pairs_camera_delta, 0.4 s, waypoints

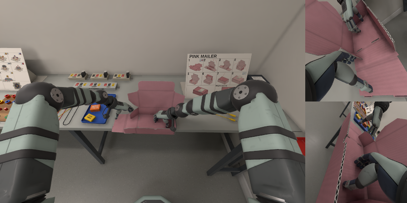R 50 130 742, 0 67 74, -85 -39 35, 59, tips 12 1 104, 18 74 105, 3 72 104, -10 73 102. L -170 86 755, -6 70 72, -92 24 -32, 81, tips 12 11 103, 17 -89 104, 3 -90 105, -11 -90 102. Base. Head 0 47. Camera 1446, 0 -68 -73

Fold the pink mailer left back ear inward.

R: position x=+3 y=+11 z=+8 rotation rx=-0.4 ry=+0.0 rz=-0.1 grip=-15 thumb thumb_x=+0 thumb_y=+8 thumb_z=+1 index index_x=+0 index_y=-4 index_z=+1 middle middle_x=+0 middle_y=+0 middle_z=+1 ring ring_x=+0 ring_y=+0 ring_z=+0 | L: position x=+51 y=+23 z=-21 rotation rx=-0.5 ry=+0.3 rz=+0.3 grip=-1 thumb thumb_x=+0 thumb_y=+0 thumb_z=+0 index index_x=+0 index_y=+0 index_z=+0 middle middle_x=+0 middle_y=+0 middle_z=+0 | base forward=+0 left=+0 turn_left=+0.0
